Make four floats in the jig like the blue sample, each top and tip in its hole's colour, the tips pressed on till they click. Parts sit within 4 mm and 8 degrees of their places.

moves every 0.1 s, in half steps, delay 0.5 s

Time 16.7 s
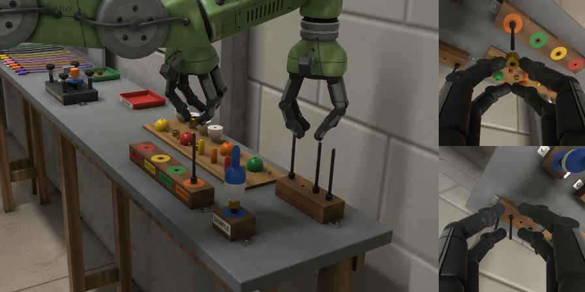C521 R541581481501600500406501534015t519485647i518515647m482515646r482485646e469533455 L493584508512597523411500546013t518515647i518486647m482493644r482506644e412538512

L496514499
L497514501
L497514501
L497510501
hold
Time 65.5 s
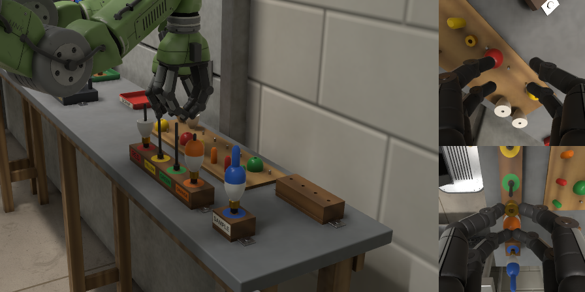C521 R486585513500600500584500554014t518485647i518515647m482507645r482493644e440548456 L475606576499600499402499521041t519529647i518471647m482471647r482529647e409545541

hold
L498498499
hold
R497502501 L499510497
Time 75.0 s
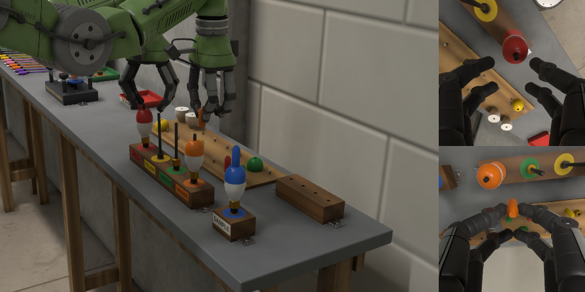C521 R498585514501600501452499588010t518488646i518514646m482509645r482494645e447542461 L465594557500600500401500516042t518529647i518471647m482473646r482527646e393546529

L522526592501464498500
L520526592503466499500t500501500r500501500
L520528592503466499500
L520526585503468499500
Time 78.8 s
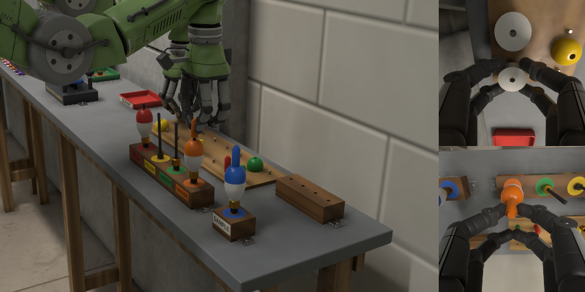C521 R495588506500600500447500585008t518488646i518512645m482507644r482495643e442543453 L477617613500600500416500446015t519516646i518485646m482485646r482516646e421538563

R498498495
R498496495
hold
hold
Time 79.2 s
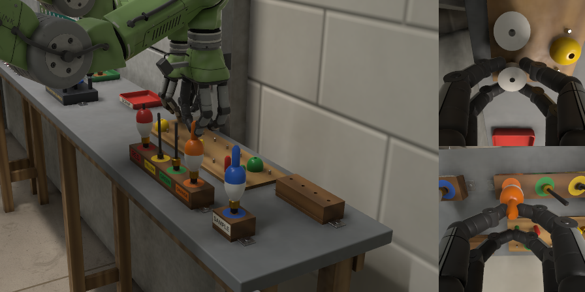C521 R495590507501600500447500585006t518490645i518512644m482505643r482496643e442545453 L477617613500600500416500446015t519516646i518485646m482485646r482516646e421538563

hold
hold
hold
R496498500t500528483i500461475m500469479r500531478
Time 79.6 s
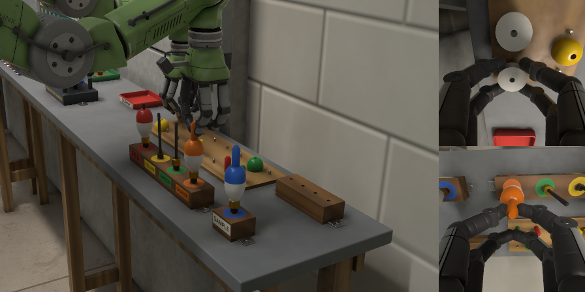C521 R495590506500600500447500585007t518490645i518512645m482505643r482496643e442544453 L478617613500600500416500446015t519516646i518485646m482485646r482516646e421538563

R491498501t500523488i500468482m500476486r500524485
R492498499t500518491i500474487m500482490r500519490
Rt500516493i500477489m500485492r500515492
Rt500514494i500480491m500488494r500512494
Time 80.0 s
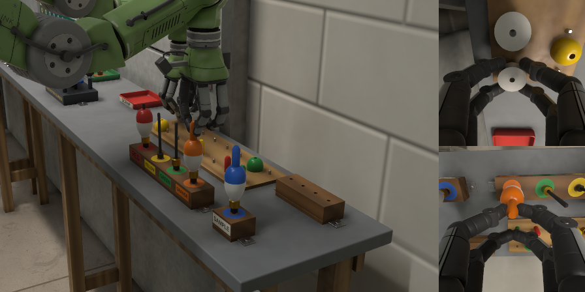C521 R495590506500600500447500585007t518490645i518512645m482505643r482496643e441544453 L477617613500600500416500446015t519516646i518485646m482485646r482516646e421538563

Rt500513494i500482492m500490495r500511494
Rt500512495i500484493m500491496r500509496
R506500496t500511495i500485493m500492496r500508496
R511500494t500508497i500489496m500494498r500506498
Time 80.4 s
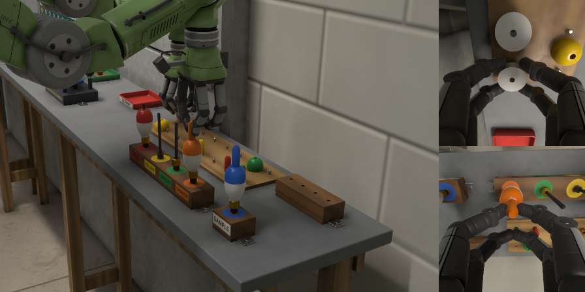C521 R494590507500600500447500584008t518489646i518513645m482506643r482496643e441545453 L477617613500600500416500446015t519516646i518485646m482485646r482516646e421538563

Rt500503499i500496499m500498499r500502499
Rt500499500i500501500m500500499r500499500
Rt500499500m500501500
Rt500498500i500501500m500502500r500498500
Rt500498500i500502500m500502500r500498500
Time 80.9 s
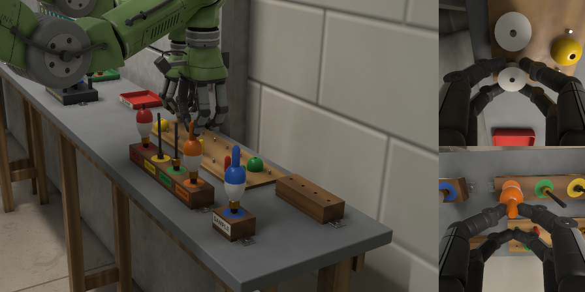C521 R495590506500600500447500585009t518488646i518513646m482507644r482496644e441544453 L477617613500600500416500446015t519516646i518485646m482485646r482516646e421538563

Rt500494499i500506500m500506500r500492500
Ri500507500m500508501r500490501
Rt500496500i500504500m500508502r500490502
Rm500506502r500493502
hold
Ri500499501m500502501r500497501
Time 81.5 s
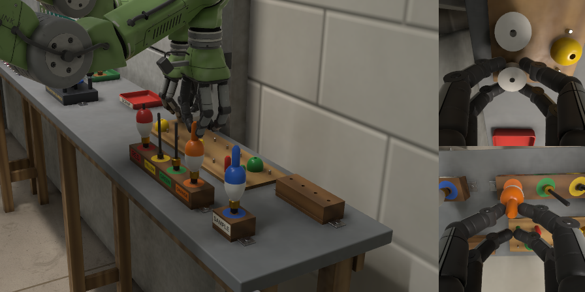C521 R495590506500600500447500585014t518486647i518515646m482509644r482493644e441544453 L477617613500600500416500446015t519516646i518485646m482485646r482516646e421538563

hold
hold
R507500509500492500500t500494500i500506500m500506500r500494500 L498472499
R518502520500482500500t500491500i500509500m500510500r500491500 L498446493
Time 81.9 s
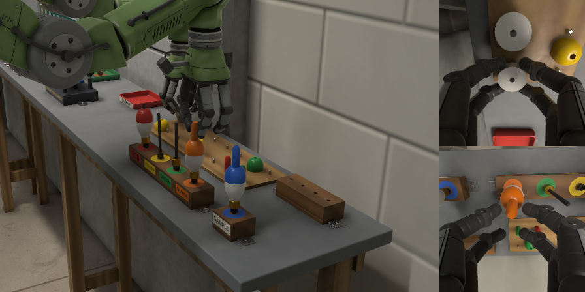C521 R495590506500600500447500585024t518480646i518521646m482518646r482483646e441544453 L477617613500600500416500446015t519516646i518485646m482485646r482516646e421538563

R528502526500474500500m500509500 L500436468
R537504525500472500500e535482531 L499444435
R545504522500470500500 L498452411
R548504519503468499500r500499500 L498460400
R550504515503468499500 L500466397
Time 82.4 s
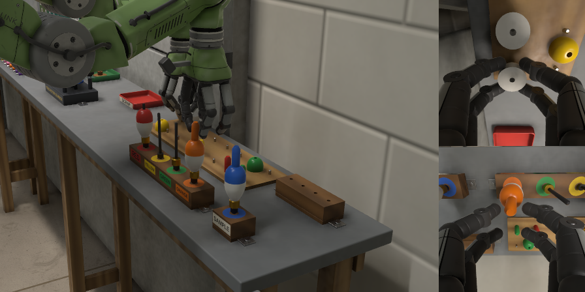C521 R497590508500600500443500582029t518477647i518522647m482522646r482478647e442544454 L478613613500600500416500446015t519516646i518485646m482485646r482516646e421538563

R552504510501468498500 L501468397e481506450
R553504501501468498500 L501470397e482502452
R552504494501470498500 L500470397e483502455
R540504486501472498500 L500470397e484502457
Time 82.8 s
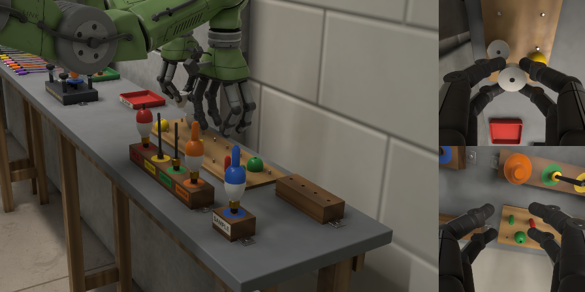C521 R505591513499600499427500569042t518471647i518529647m482529647r482472647e449541460 L478603600500600500416500446015t519516646i518485646m482485646r482516646e416542554

R527502476501476498500 L500470397e486500460
R514500475501482498500 L498472394e489498461
R505498481500490500500 L498472394e490496464
R500498489500496500500 L500472397500500500500e493494467
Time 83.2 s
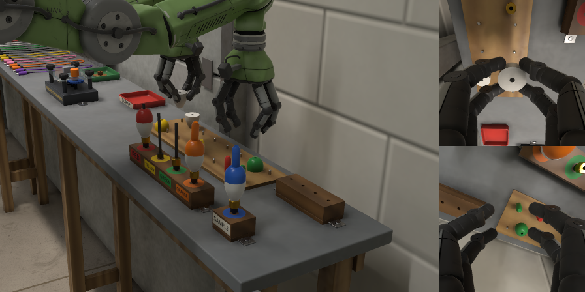C521 R515592515500600499415500552042t518471647i518529647m482529647r482471647e457538465 L479597581500600500416500446015t519516646i518485646m482485646r482516646e412544543

L501472399
L501472399
L500474401
L498476411
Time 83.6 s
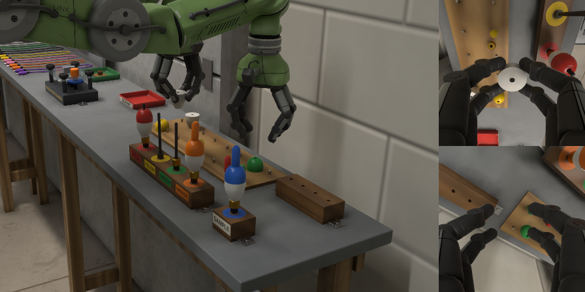C521 R522593511500600500406500535042t518471647i518529647m482529647r482471647e460537465 L479590557500600500416500446015t519516646i518485646m482485646r482516646e408545534

L498480424
L498486445
R497498501 L499490465498500499500
L498494484
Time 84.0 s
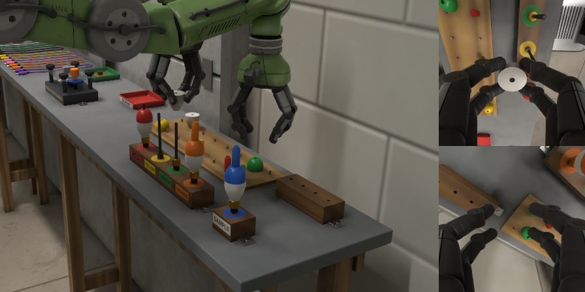C521 R522593511500600500406500534042t518471647i518529647m482529647r482471647e461537464 L480584536500600501416501446015t519516646i518485646m482485646r482516646e406544527

hold
L497500501
hold
hold
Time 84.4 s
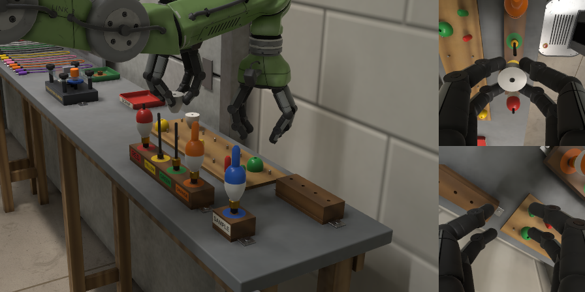C521 R522593510500600500406500534042t518471647i518529647m482529647r482471647e461537464 L481581521500600501416500446015t519516646i518485646m482485646r482516646e407542522

hold
hold
hold
R496498500 L497498501
hold
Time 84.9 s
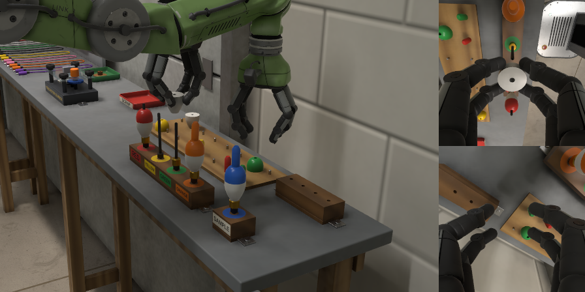C521 R522593511500600500406500534042t518471647i518529647m482529647r482471647e461537464 L481580520500600500416500446015t519516646i518485646m482485646r482516646e407542521

hold
R498498499 Lt500497498i501504498m500503499r501495498
L497502497
L498508493
L501514492
L500514494
L501512496
L499512497
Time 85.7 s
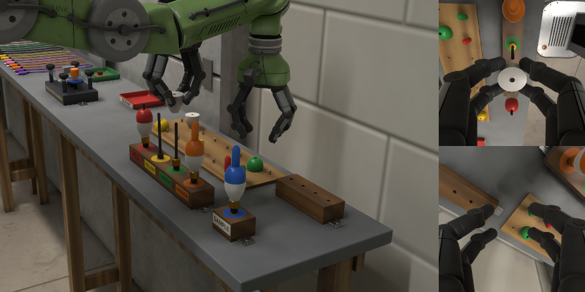C521 R522593511500600500406500534042t518471647i518529647m482529647r482471647e460537464 L481580520500600500416500446015t519516646i518485646m482485646r482516646e407542521

L496514499
L497514501
L497512501
hold
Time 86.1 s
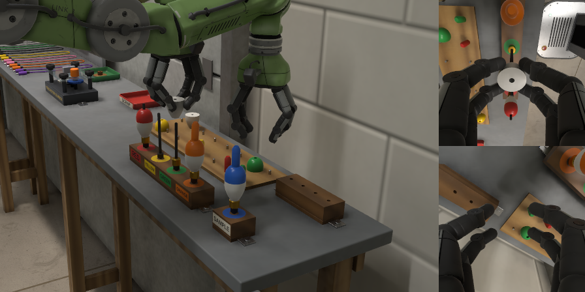C521 R522593511500600500406500534042t518471647i518529647m482529647r482471647e461537464 L481582519500600500416500446015t519515645i518485645m482485646r482515645e407544521

hold
hold
L498524499
L497552501
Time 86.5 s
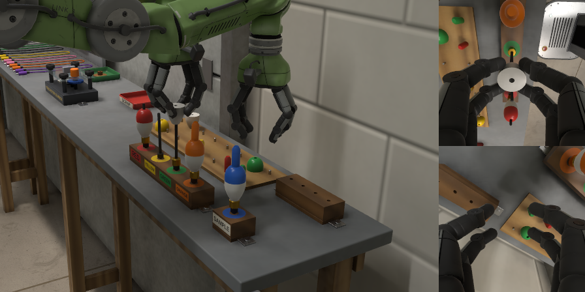C521 R522593511500600500406500534042t518471647i518529647m482529647r482471647e461537464 L481586519500600500416500446015t519515645i518485645m482485646r482515645e407546521

R498498499 L497570501
L497570501t499498500i501503499r501497499
L498550499t500499500i500501500m500501500r500499500
L496526499t500501500i500499500m500499500r500501500
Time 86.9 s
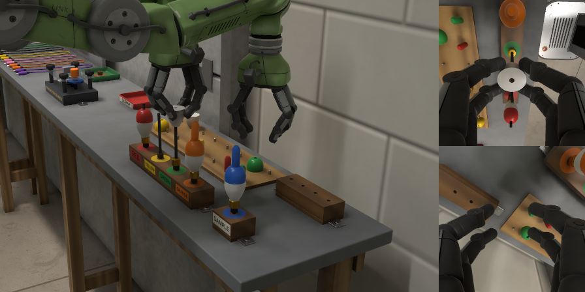C521 R522593511500600500406500534042t518471647i518529647m482529647r482471647e461537464 L481587519500600500416500446015t519515645i518485645m482485646r482515645e407546521

L496510499m500498500r500501500
L496506500t500502500i500498500m500498500r500502500
Lt500503500i500497500m500497500r500503500
L497498501t500503500i500497500m500497500r500503500
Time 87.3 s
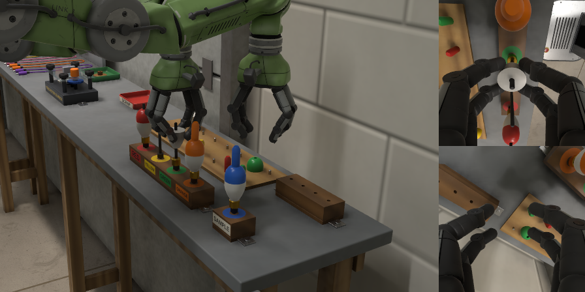C521 R522593511500600500406500534042t518471647i518529647m482529647r482471647e461537464 L481600519500600500416500446015t519516645i518485645m482484646r482515645e406552521

L498474499
L497444501t500499500m500499500r500501500e508472501
L500420504500502500500t500500501i500499501
R497500503 L500416515500506500500r500500501
